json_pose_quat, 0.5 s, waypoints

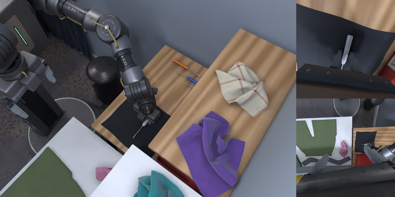R 438 -128 1277, 0 0 -100, 0 100 0, 110. L 638 105 816, 0 0 -100, 98 -19 0, 24. Base. Camera 858 -269 1842, -23 41 -88, 90 44 -3
{"right": {"position": [0.438, -0.128, 1.277], "rotation": [0.001, 0.002, 1.000, 0.001], "gripper": 0.110}, "left": {"position": [0.638, 0.105, 0.816], "rotation": [0.000, 0.772, 0.636, 0.000], "gripper": 0.024}, "base": [0.000, 0.000, 0.000]}

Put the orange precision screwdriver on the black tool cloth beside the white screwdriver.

{"right": {"position": [0.438, -0.127, 1.277]}, "left": {"position": [0.638, 0.110, 0.837], "rotation": [0.001, 0.771, 0.637, 0.002], "gripper": 0.028}}
